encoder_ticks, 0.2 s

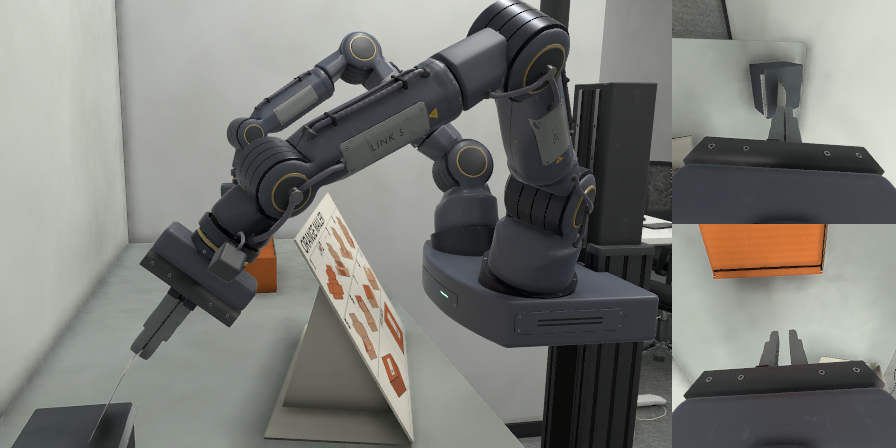R joints -2 42 6 85 -28 58 -70, 535 -180 143, 0 0 -100, -100 -4 0, 14. L joints 40 40 19 72 -13 28 -120, 642 473 176, 62 -3 -79, 78 -5 62, 0. Torso joints 540. Base. Camera 532 1102 422, -14 -97 -19, -99 14 1
2030,2524,2114,3019,1729,2711,1248,14,2498,2501,2262,2869,1897,2372,677,0,540,0,0,2048

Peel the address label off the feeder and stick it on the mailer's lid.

2030,2524,2114,3019,1729,2711,1248,14,2486,2471,2263,2853,1898,2421,690,0,540,0,0,2048
